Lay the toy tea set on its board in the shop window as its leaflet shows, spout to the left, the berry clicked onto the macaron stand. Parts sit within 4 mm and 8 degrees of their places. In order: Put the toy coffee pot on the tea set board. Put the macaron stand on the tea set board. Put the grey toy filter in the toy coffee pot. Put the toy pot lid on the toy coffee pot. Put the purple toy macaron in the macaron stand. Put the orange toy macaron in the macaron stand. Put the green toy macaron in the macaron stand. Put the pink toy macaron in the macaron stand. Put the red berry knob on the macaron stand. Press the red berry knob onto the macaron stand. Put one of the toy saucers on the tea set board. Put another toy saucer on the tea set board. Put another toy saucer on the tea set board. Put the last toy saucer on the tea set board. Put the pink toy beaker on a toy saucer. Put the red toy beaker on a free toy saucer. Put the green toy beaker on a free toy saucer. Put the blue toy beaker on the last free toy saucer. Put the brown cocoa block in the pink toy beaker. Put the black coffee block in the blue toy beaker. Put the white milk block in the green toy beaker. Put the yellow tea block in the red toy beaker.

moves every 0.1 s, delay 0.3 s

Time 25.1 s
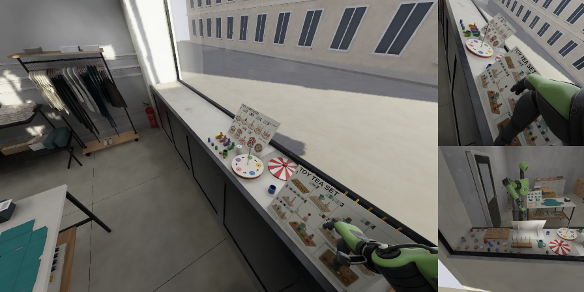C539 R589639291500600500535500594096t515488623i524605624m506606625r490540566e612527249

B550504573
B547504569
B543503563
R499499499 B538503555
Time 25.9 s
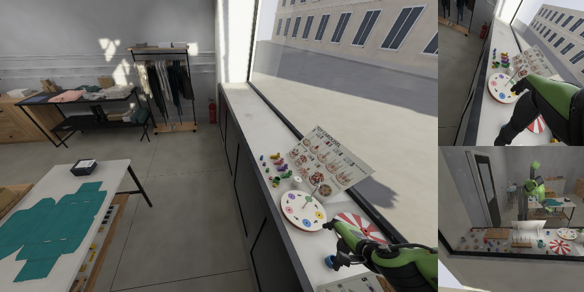C539 R589639290500600500535500594096t515488623i524605624m506606625r490540566e612527251

B509501513
R500499496
hold
hold
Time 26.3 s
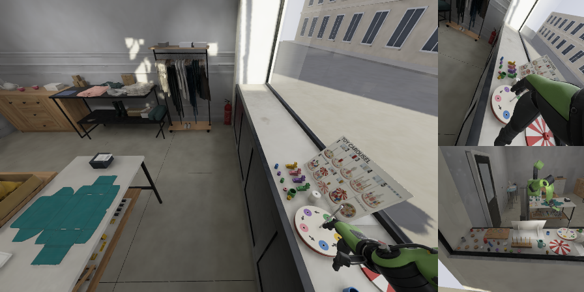C539 R589639290500600500535500594096t515488623i524605624m506606625r490540566e612527248

hold
hold
hold
R500500501
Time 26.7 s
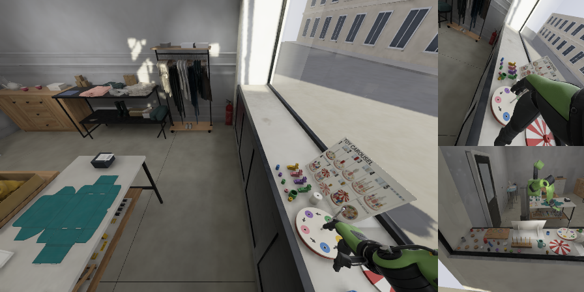C539 R589639290500600500535500594096t515488623i524605624m506606625r490540566e613527248

hold
hold
R507502503500499500500t500505501i500491501m500494500 B500500500
R517505508500498501500t500512501i500485501m500488500
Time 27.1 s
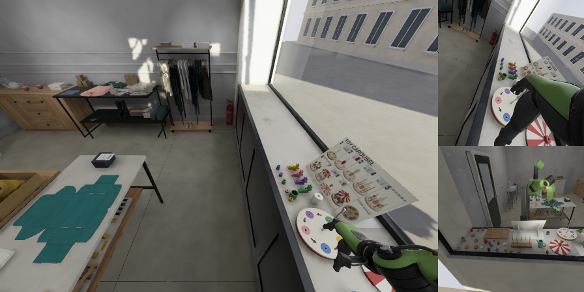C539 R589639290500600500535500594096t515488623i524605624m506606625r490540566e613527247

R528507512500496502500i500486500m500488500
R536508512499495502500t500512500i500496500m500488500
R542507511500494502500t500506500i500497500m500495500
R545504508500494502500t500505500m500495500
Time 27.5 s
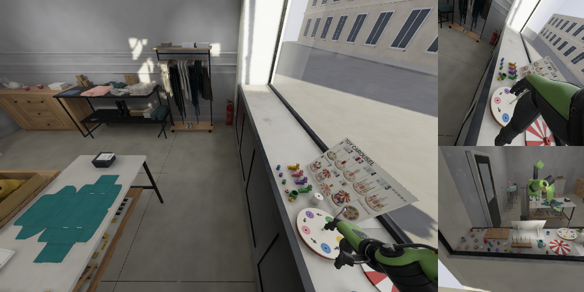C539 R593640292499600500534500594090t515493624i524596626m506601625r490540566e614528245

R546502504501494503500t500507501i500494500r500500499
R547501500502494503500t500502500i500499500r501500500
R547500495503493502500r501500500
R547498490503493502500r500500501
